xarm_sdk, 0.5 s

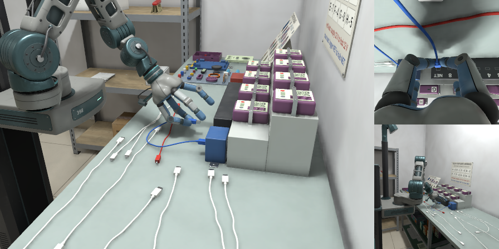R 496 85 857, 68 -1 -73, 53 70 48, 80, tips 0 -17 156, 22 0 157, 0 81 158, -83 0 160. Base. Camera 743 -795 1276, -26 86 -44, 96 28 -1
arm.set_servo_cartesian([496.4, 84.9, 856.9, 146.9, 28.9, 125.7])
arm.set_gripper_position(422)
arm.move_thumb(0.0, -17.5, 155.9)
arm.move_index(21.5, 0.0, 157.1)
arm.move_middle(0.0, 81.2, 158.4)
arm.move_ring(-82.6, 0.0, 159.7)
base.move(0.0, 0.0, 0.0)

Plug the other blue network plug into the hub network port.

arm.set_servo_cartesian([509.7, 85.7, 854.5, 144.0, 28.4, 121.2])
arm.set_gripper_position(350)
arm.move_thumb(0.0, -6.6, 150.8)
arm.move_index(-2.1, 0.0, 144.3)
arm.move_middle(0.0, 83.2, 157.8)
arm.move_ring(-84.4, 0.0, 159.1)
